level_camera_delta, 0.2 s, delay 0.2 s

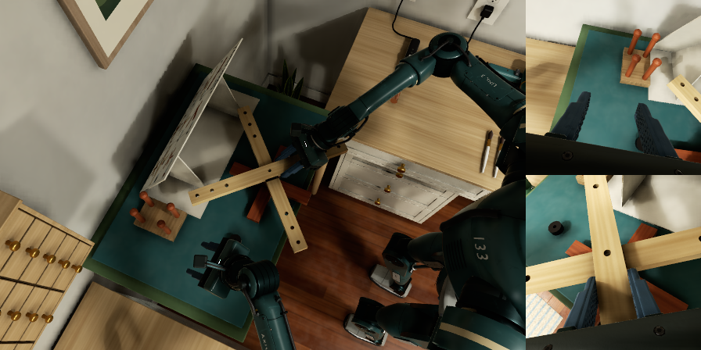R 38 1008 427, -66 71 -25, -35 1 94, 36. L -154 913 163, -65 70 30, 44 2 90, 56. Base. Camera 1117, -1 93 37, 100 2 0

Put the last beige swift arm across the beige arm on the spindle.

R500504500500500500466 L500500500 B500500500
